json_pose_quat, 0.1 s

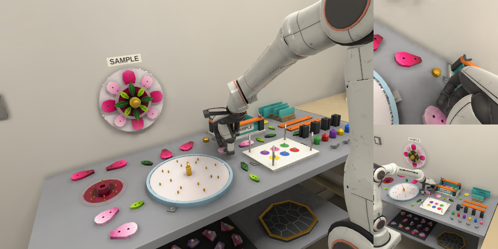R 635 -76 6, 1 0 -100, 98 -21 1, 24, tips 23 34 154, 24 98 156, 9 62 106, -14 57 94, -30 55 85. Base. Camera -64 338 426, 88 -34 -34, -39 -91 -11
{"arm": {"position": [0.635, -0.076, 0.006], "rotation": [0.002, 0.777, 0.630, 0.002], "gripper": 0.024, "thumb": [0.023, 0.034, 0.154], "index": [0.024, 0.098, 0.156], "middle": [0.009, 0.062, 0.106], "ring": [-0.014, 0.057, 0.094], "little": [-0.030, 0.055, 0.085]}, "base": [0.000, 0.000, 0.000]}

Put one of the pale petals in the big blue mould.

{"arm": {"position": [0.635, -0.075, 0.004], "rotation": [0.003, 0.777, 0.630, 0.002], "thumb": [0.024, 0.034, 0.154], "index": [0.023, 0.098, 0.156]}}
